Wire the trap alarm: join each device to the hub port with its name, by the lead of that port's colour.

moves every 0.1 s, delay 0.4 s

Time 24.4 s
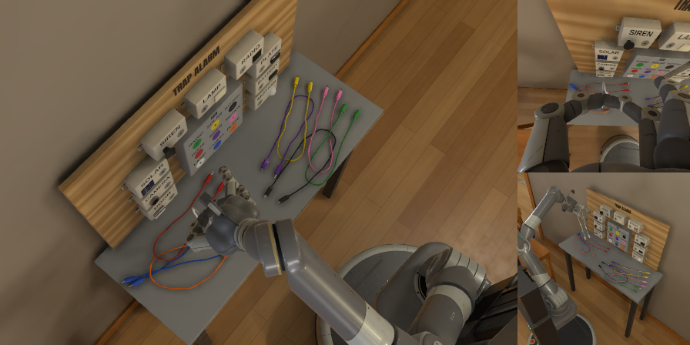C567 R480767338449574544563497578000t500489658i530594676m500507661r470595676e586771266

hold
hold
hold
hold
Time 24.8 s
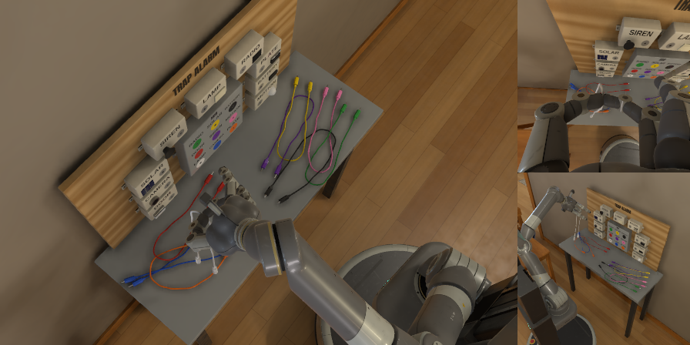C567 R480767338449574544563497578000t500489658i530594676m500507661r470595676e586771266

hold
hold
hold
hold
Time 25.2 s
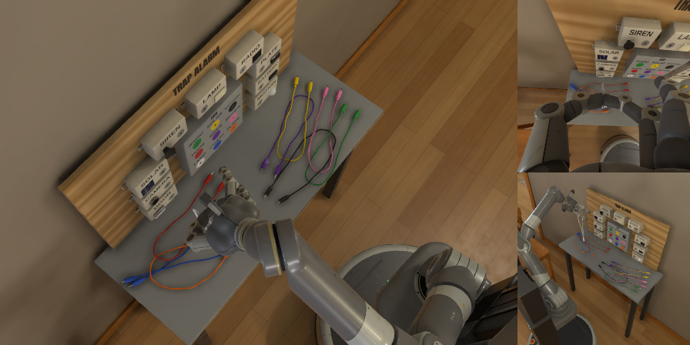C567 R480767338449574544563497578000t500489658i530594676m500507661r470595676e586771266

hold
hold
hold
hold
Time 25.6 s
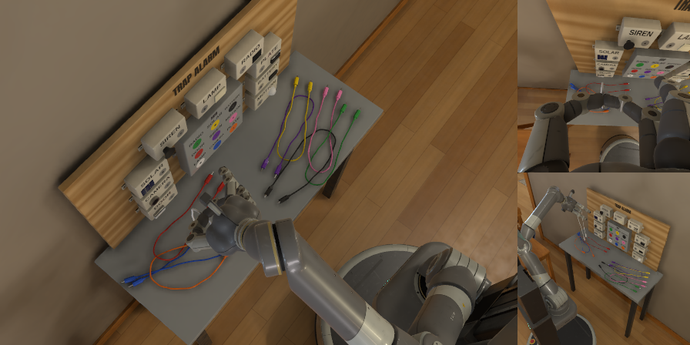C567 R480767338449574544563497578000t500489658i530594676m500507661r470595676e586771266

hold
hold
hold
hold
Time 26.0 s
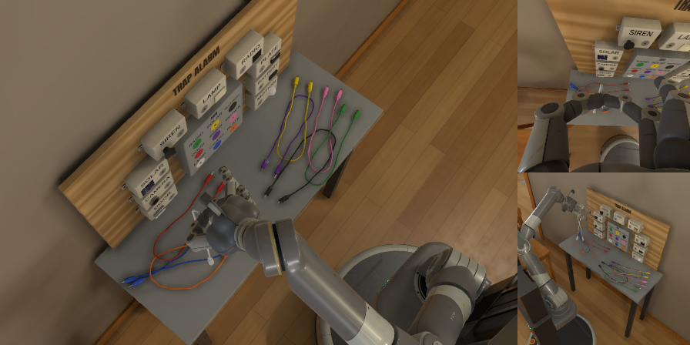C567 R480767338449574544563497578000t500489658i530594676m500507661r470595676e586771266

hold
hold
hold
hold
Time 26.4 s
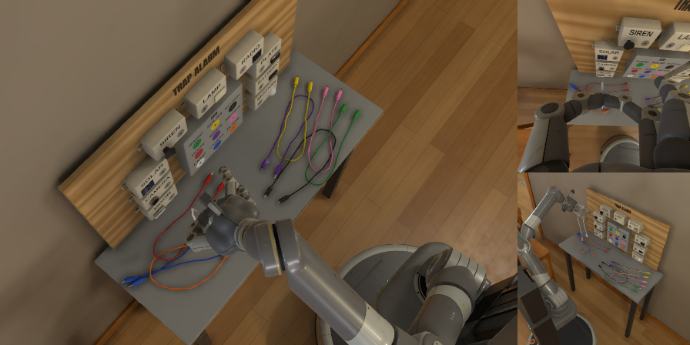C567 R480767338449574544563497578000t500489658i530594676m500507661r470595676e586771266

hold
hold
hold
hold
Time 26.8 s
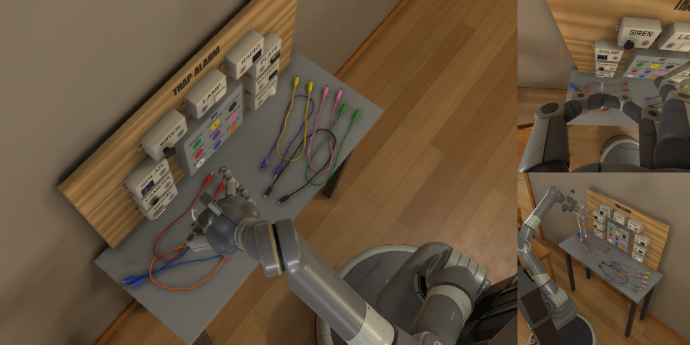C567 R480767338449574544563497578000t500489658i530594676m500507661r470595676e586771266

hold
hold
hold
hold
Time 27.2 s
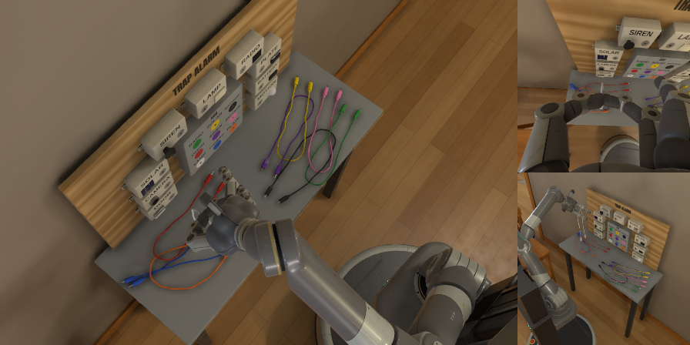C567 R480767338449574544563497578000t500489658i530594676m500507661r470595676e586771266

hold
hold
hold
hold
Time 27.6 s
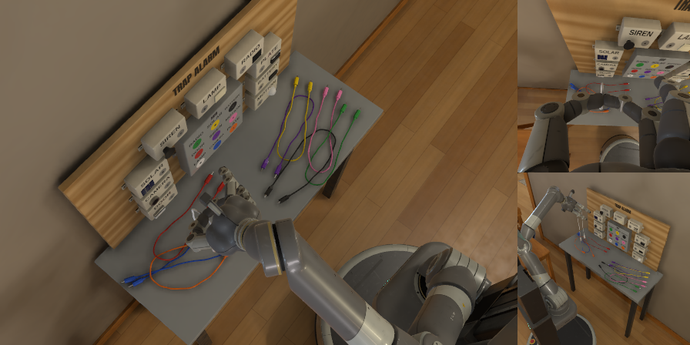C567 R480767338449574544563497578000t500489658i530594676m500507661r470595676e586771266

hold
hold
hold
hold
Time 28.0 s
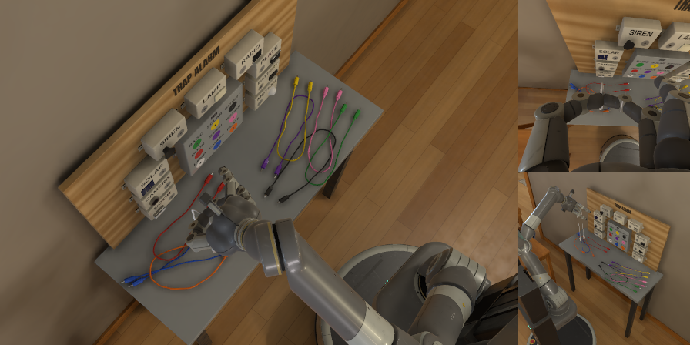C567 R480767338449574544563497578000t500489658i530594676m500507661r470595676e586771266

hold
hold
hold
hold
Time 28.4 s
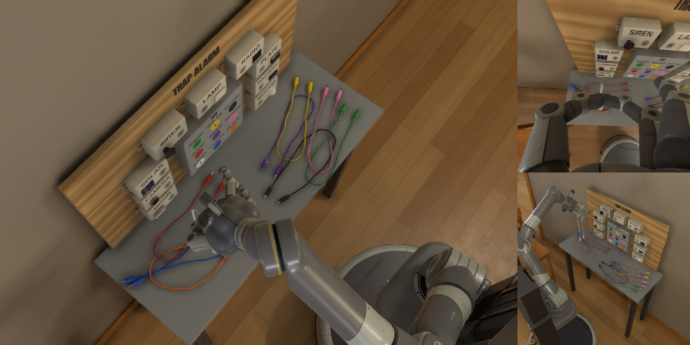C567 R480767338449574544563497578000t500489658i530594676m500507661r470595676e586771266

hold
hold
hold
Re495505499
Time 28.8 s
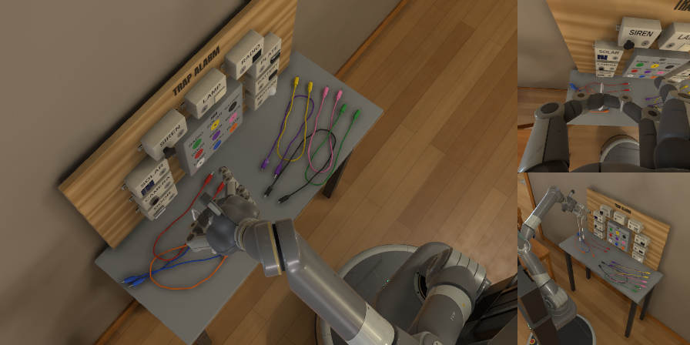C567 R480767338449574544563497578000t500489658i530594676m500507661r470595676e586771266

Re488512498
Re485515498
Re484516498
Re484516499
